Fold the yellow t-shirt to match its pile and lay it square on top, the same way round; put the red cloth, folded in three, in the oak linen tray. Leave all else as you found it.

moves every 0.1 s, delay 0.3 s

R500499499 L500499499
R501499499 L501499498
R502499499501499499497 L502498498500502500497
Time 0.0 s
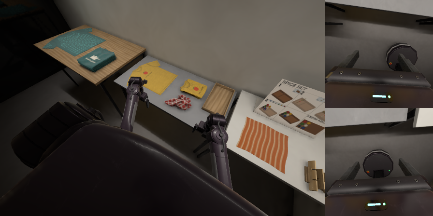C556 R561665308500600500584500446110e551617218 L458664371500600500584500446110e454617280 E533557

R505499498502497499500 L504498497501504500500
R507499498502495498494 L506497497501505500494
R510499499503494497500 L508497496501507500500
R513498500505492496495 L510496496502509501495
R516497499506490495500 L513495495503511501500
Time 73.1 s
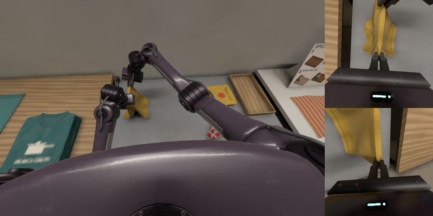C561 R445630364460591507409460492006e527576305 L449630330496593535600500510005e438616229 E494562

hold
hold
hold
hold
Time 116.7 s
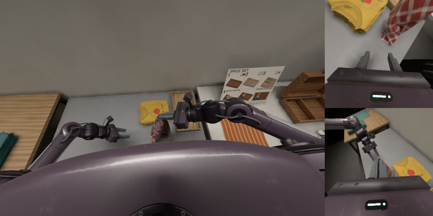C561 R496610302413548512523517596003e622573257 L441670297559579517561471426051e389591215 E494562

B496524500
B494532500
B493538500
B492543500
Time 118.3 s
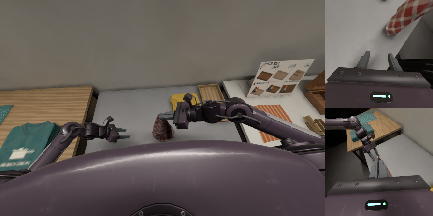C561 R496610302413548512523517596003e619573256 L441670297559579517561471426051e386591215 E494562

B493539500
B494534500
B495527500
B496519500
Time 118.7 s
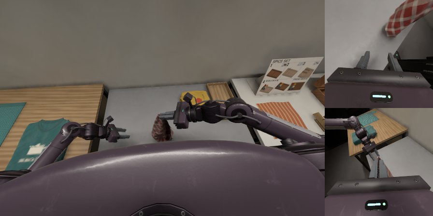C561 R496610302413548512523517596003e623573257 L442670297559579517561471426051e390591216 E494562

B498512500
hold
hold
hold
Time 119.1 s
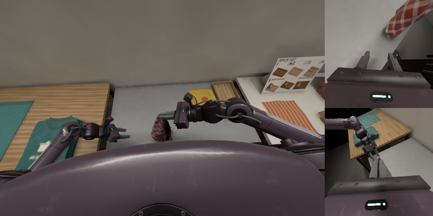C561 R496610302413548512523517596003e623572257 L442670297559579517561471426051e390591216 E494562

hold
hold
hold
hold
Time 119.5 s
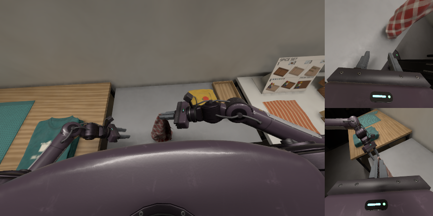C561 R496610302413548512523517596003e622572257 L441670297559579517561471426051e389591215 E494562

hold
hold
hold
hold
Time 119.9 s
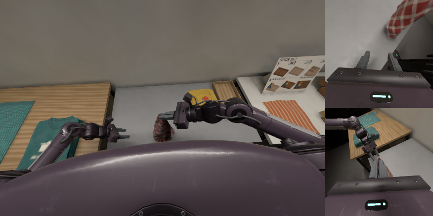C561 R496610302413548512523517596003e622573257 L441670297559579517561471426051e389591216 E494562

hold
hold
hold
hold
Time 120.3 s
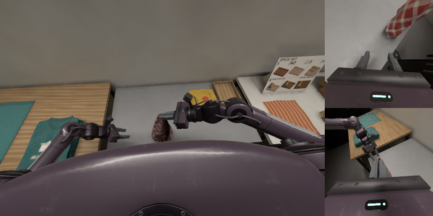C561 R496610302413548512523517596003e622573257 L441670297559579517561471426051e389591215 E494562

hold
hold
hold
hold
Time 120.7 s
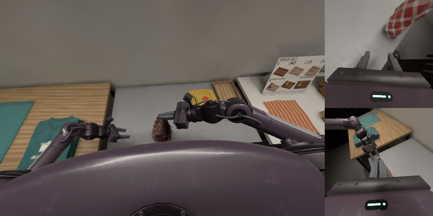C561 R496610302413548512523517596003e622573257 L441670297559579517561471426051e389591216 E494562

hold
hold
R500499499501499500500
R500500500502499499500
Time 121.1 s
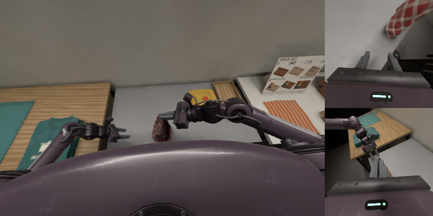C561 R496610302413548512523517596003e622573257 L441670297559579517561471426051e389591216 E494562

R500500502503498497500
R500500504504496496500
R499500505505494495500
R499500507506493494500
